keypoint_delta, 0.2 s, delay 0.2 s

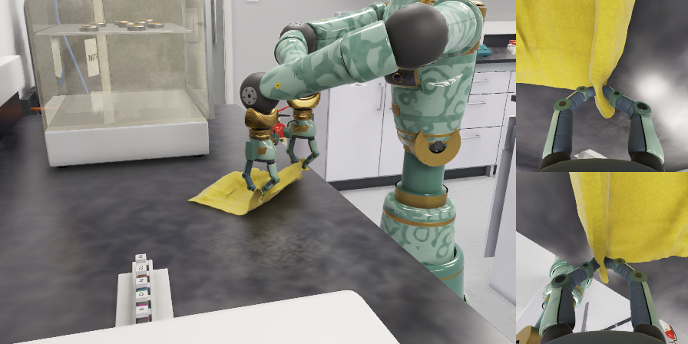R 87 311 928, 0 100 0, -87 0 50, 0, tips 0 -6 94, 0 4 94. L 3 312 783, 0 100 0, 87 0 -50, 0, tips 0 4 93, 0 -6 94. Camera 355, 0 33 94, 100 0 0

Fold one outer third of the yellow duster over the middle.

R498503501t500521485i500470472 L498502501t500480485i500529475
